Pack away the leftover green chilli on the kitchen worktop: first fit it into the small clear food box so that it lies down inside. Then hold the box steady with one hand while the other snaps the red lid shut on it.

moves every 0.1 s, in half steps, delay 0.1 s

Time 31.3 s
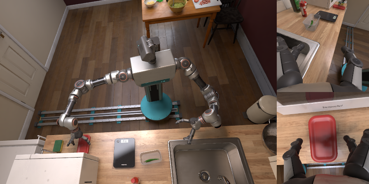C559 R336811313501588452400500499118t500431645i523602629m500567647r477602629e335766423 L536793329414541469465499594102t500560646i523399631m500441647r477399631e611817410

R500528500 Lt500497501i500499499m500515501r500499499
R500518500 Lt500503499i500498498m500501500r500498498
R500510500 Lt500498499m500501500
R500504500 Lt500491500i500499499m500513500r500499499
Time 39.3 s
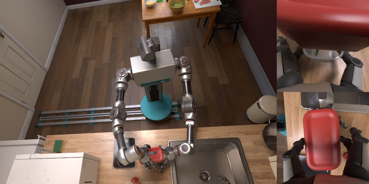C559 R478786286535594506516500401092t500442645i523579645m500552646r477578645e423760352 L488814287410541485484500599075t500548645i523401633m500455646r477401633e558797377

Lt500496500i500501501m500515499r500501501
Lt500492500i500504503m500514499r500504503
Lt500487499i500506504m500515498r500506504
Lt500487499i500506504m500515498r500506504
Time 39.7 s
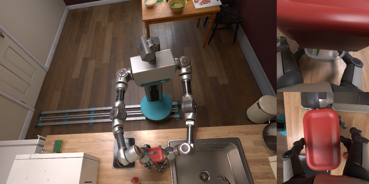C559 R478786286535594506516500401092t500442645i523579645m500552646r477578645e423760352 L488814287410541485484500599073t500549645i523408637m500459646r477408637e558797377

Li500507504m500516498r500507504
Lt500489500i500507504r500507504
R500502500 Lt500490500i500507504r500507504
R500518498504500502500 Li500507504r500507504
R499534494510500503500 Li500507504r500507504
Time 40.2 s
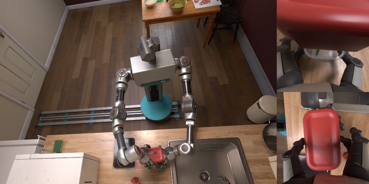C559 R478787285535594506516500401092t500442645i523579645m500552646r477578645e424760352 L488814287410541485484500599073t500549645i523415641m500459647r477415641e558797377

R501550492512498503500
R501558492512498503500
R499550494508500501500
R498532498
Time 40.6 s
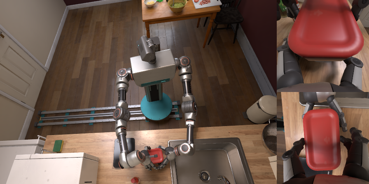C559 R478799284533593515517510402092t500442645i523579645m500552646r477578645e432761352 L488814287410541485484500599073t500549645i523420645m500459647r477420645e558797377

R492516499
R488504499
R488500499
R490502499 Lt500488500i500501500r500501500
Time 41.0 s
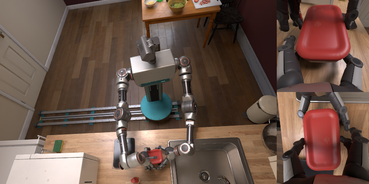C559 R477801284533593515517510402092t500442645i523579645m500552646r477578645e430763352 L487813287410541485484500599073t500549645i523421645m500459647r477421645e558797377

R492506499501500492500
R492512499503500486500
R492514499502500482500
R492512501503500484500
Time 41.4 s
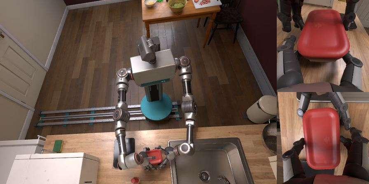C559 R476803284539591516517510402092t500442645i523579645m500552646r477578645e426767352 L487813287410541485484500599072t500549645i523422645m500459647r477422645e557797377

R495506506501500490500
R497502510 Lt500490499i500501500r500501500
R497502510
R497502510
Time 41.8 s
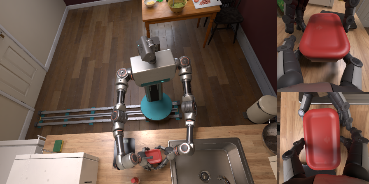C559 R475804285545588516518509402092t500442645i523579645m500552646r477578645e421771352 L487813287410541485484500599073t500549645i523422645m500459647r477422645e558797377

R499504506496500498500
R500506504490498497500
R498506504488498497500
R500508502488500497500
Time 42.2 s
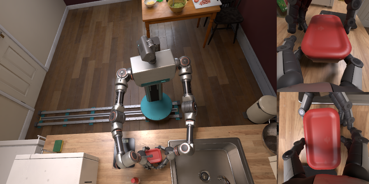C559 R475805286546588512518504402092t500443646i523579645m500553646r477578645e415776353 L487814287410541485484500599073t500551645i523423645m500460646r477423645e558797377

R500508498
R500508496498498500500
R500506496
hold
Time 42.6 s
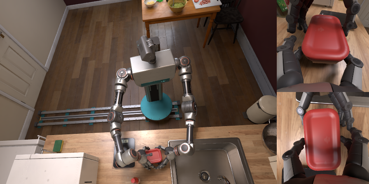C559 R476806286547588508518499402092t500443645i523579645m500552646r477578645e413777353 L487814287410541485483500599073t500550645i523423645m500460647r477423645e558797377

hold
R500500498500500500500
hold
R500502500 Lt500487499m500514498
hold
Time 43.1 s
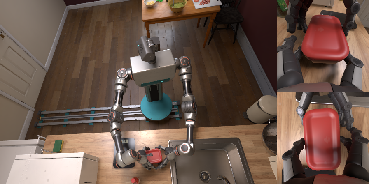C559 R476806286547588508518500402092t500443645i523579645m500552646r477578645e414777353 L487814287410541485483500599073t500550645i523423645m500460646r477423645e558797377

R500500500500500500500 Lt500488500
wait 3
Rt500514501i500499500m500478500
Rt500506501m500490501
Rt500499500i500501500m500500501
Ri500501500m500501500
Rt500498500m500501500
Rm500501500
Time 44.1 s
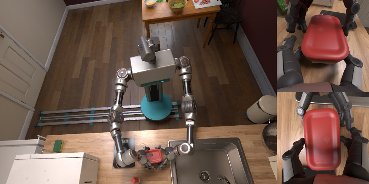C559 R476806286547588508517500402097t500440645i523579645m500555646r477578645e414777353 L488814287410541485484500599073t500549645i523423645m500459646r477423645e558797377

Rt500497501m500502500
R500490500
R498476500t500499500i500505497m500503500r500506497
R498468500t500499499i500513492m500505500r500513493
R500468500500502498500i500518489r500514492
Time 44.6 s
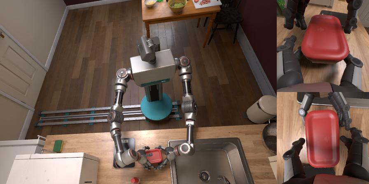C559 R475802286547588508518500402102t500439646i523583642m500558647r477583642e414774353 L488814287410541485484500599073t500549645i523423645m500459646r477423645e558797377

R500478500i500516490r500513492
R500492500i500512491r500511492
Rr500509494
Ri500503497r500507494
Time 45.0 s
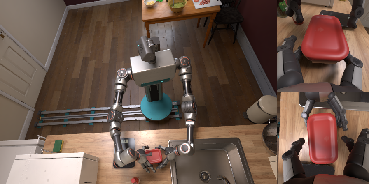C559 R475799286548588508517499401106t500437645i523598633m500561647r477599632e414773353 L488814287410541485484500599073t500549645i523423645m500459646r477423645e558797377

Rt500499500m500499500r500505496
Rt500504500i500505496m500494500
Rt500510500m500488500
Rt500512500m500488500
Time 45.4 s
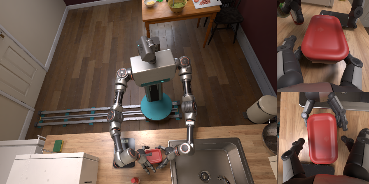C559 R475799286548588508517499401093t500442645i523601631m500553647r477603629e414773353 L488814287410541485484500599073t500549645i523423645m500459646r477423645e558797377

Rt500510500m500488500
Rm500488500
Rt500505500m500495500
Rt500506500m500495500
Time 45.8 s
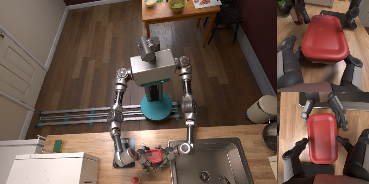C559 R475799286548588508517499401075t500449645i523601630m500542647r477603629e414773353 L488814287410541485484500599073t500549645i523423645m500459646r477423645e558797377

Rt500508500m500497500
Rt500501500m500499500
Rt500502500i500500499m500492500r500498502
Ri500501499m500499500r500499500
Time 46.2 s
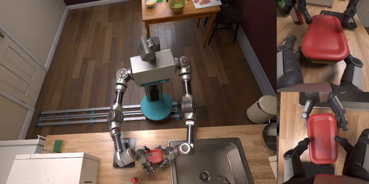C559 R475799286548588508517499401068t500453645i523601630m500539647r477603629e414773353 L488814287410541485484500599073t500549645i523423645m500459646r477423645e558797377

Rt500503500
Rt500504500
Rt500504500
Rt500500499m500499500
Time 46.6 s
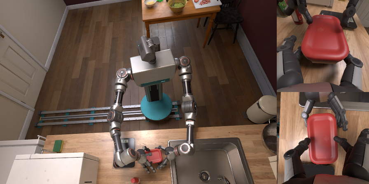C559 R475799286548588508517499401064t500457645i523601631m500539647r477598633e414773353 L488814287410541485484500599073t500549645i523423645m500459646r477423645e558797377

Rt500505499i500501499m500491499r500503497
R500502500t500502500i500502498m500501500r500505496
R500506500t500502500i500503497m500502500r500506494
R500510500r500504496
R500512500r500504496
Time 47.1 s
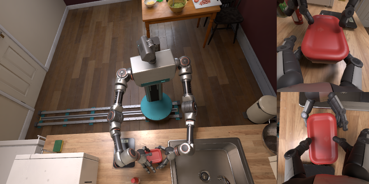C559 R475800286548588508517499401061t500459645i523600631m500538646r477600632e414774353 L488814287410541485484500599073t500549645i523423645m500459646r477423645e558797377

R500512500
R500512500r500504496
R500516500
R500520500
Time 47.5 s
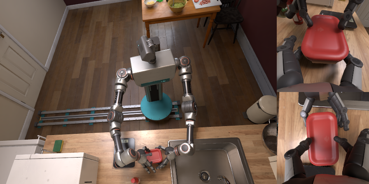C559 R475801286548587508517500401062t500460644i523600631m500539646r477599632e413775353 L488814287410541485484500599073t500549645i523423645m500459646r477423645e558797377

R500524498500500502500
R500530498 Lt500489499m500517498
R500534498t500499501m500499501r500504496
R498536496
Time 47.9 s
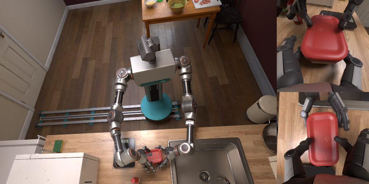C559 R476801286548587508517499401062t500460644i523600631m500540646r477599633e413775353 L488814288410541485484500599073t500548645i523423645m500458646r477423645e558797377

R500504496500500500500 L500504496
R500504496500500502500r500504496
Rt500499501m500499501
hold
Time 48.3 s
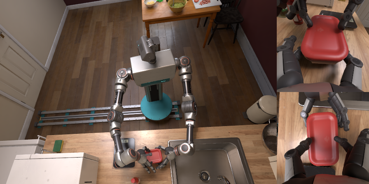C559 R475801286548587508517500401062t500459645i523600631m500539646r477598633e414774353 L487814287410540485484500599073t500549645i523423645m500459646r477423645e558797377

Rr500504496
hold
R500500498 Lt500493500m500511499
R500480500 Lt500498500m500503500
R500452500r500504496 Lt500501500m500499500
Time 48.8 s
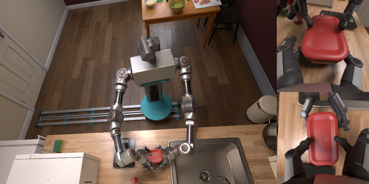C559 R475800286548588508517500401062t500459645i523600631m500539647r477598633e414773353 L487814287410541485484500599073t500550645i523423645m500459646r477423645e558797377

R500426500 Lt500501500m500498500
R500412500r500506494 Lt500502500m500498500
R502410500t500501499 L500500500t500502501m500497500
R502418500 Lt500510501i500492496m500490500r500492496
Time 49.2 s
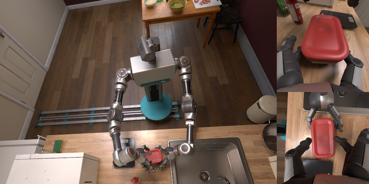C559 R475782286548587508517500401062t500459645i523600631m500539647r477599633e418761352 L488814287410541485484500599078t500552645i523423645m500456646r477423645e557797377

R500436500r500504496 Lt500515501i500487493m500481500r500487493
R500458500 L508498501t500519500i500482490m500481500r500482490
R500482500 L528494504t500513499i500486491r500486491
L555486507t500506499i500490493r500490493
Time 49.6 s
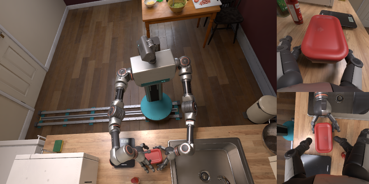C559 R475772286548587508517500401061t500460645i523600631m500539647r477599633e421753353 L490813288410541485484500599115t500569646i523406636m500437647r477406636e560798377

L579474511t500500499i500492494r500492494
Rr500504496 L586458515500500500500t500498500m500499500
L573436514t500497500i500496497r500496497
R500500500 L555424509
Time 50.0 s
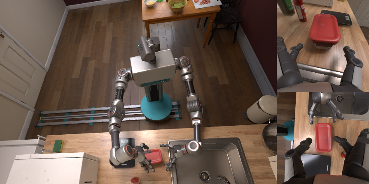C559 R476772286548588508517500401061t500460645i523600631m500539647r477598633e421754353 L506806290410541485483500599116t500569645i523398630m500435647r477398630e574798379

L535434505
Rr500504496 L520456502
L510480501
hold
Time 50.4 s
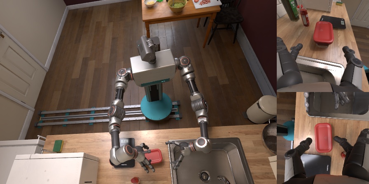C559 R475772286548588508517500401061t500460645i523600631m500539647r477598633e421753353 L513794291410541485483500599115t500567645i523397629m500435647r477397629e578794379

hold
Rr500504496
hold
hold
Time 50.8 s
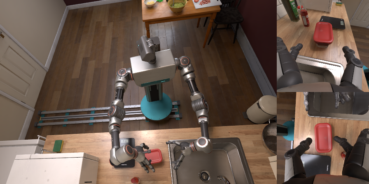C559 R476772286548588508517500401061t500460645i523600631m500539647r477598633e421753353 L513794291410541485483500599115t500567645i523397629m500435647r477397629e578794379

hold
Rr500504496
hold
hold
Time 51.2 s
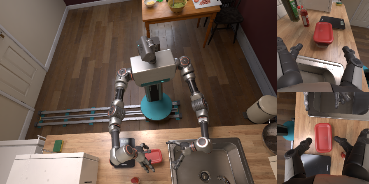C559 R476772286548588508517500401061t500460645i523600631m500539647r477598634e421753353 L513794291410541485483500599115t500567645i523397629m500435647r477397629e578794379

hold
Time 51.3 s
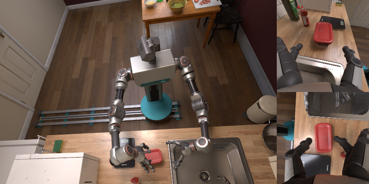C559 R476772286548588508517500401061t500460645i523600631m500539647r477597634e421753353 L513794291410541485483500599115t500567645i523397629m500435647r477397629e578794379

hold
Rr500504496
hold
hold
hold
Rr500504497
hold
hold
Rr500504496
hold
Rr500504497
hold
hold
Rr500501499
done
